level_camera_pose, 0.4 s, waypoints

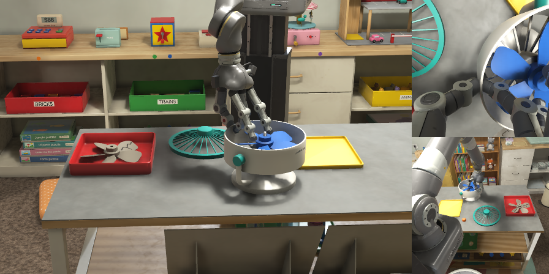R 73 610 1580, 7 100 -6, 68 -10 -73, 0, tips 0 -11 175, 30 100 174, 0 8 178, -30 99 175. Base. Camera 747, 0 38 93, 100 1 0
R518653645507600494568490427000t500500500i500500500m500500500r500500500 B500500500

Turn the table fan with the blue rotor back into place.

R507652642507600495580491441000t500522488i500494503m500462476r500498501
